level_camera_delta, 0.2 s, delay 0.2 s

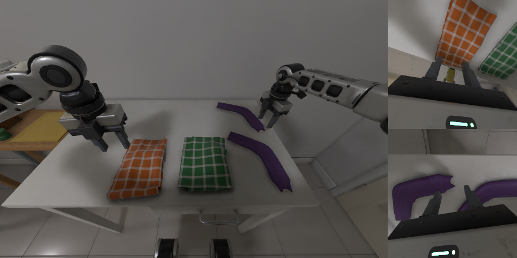R 321 384 437, 0 100 0, 23 0 -97, 55. L -223 290 226, 0 100 0, 99 0 16, 49. Base. Head 0 45. Camera 594, 0 71 71, 100 0 0

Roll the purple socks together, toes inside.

R502507506501499500500 L500500500 B500500500 E500499
